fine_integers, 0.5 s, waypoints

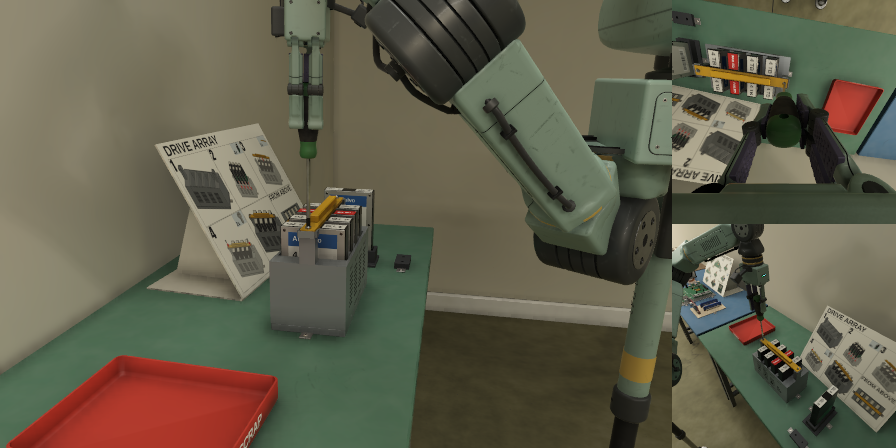R 596 -62 330, 2 -2 -100, -14 99 -3, 31. Base. Camera 406 682 385, 19 -95 -27, -98 -20 1
59576,-6191,32963,-2190,31174,-395,3064,0,0,0

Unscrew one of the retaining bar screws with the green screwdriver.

59473,-6087,32664,-19830,24489,-397,105,4,3,0
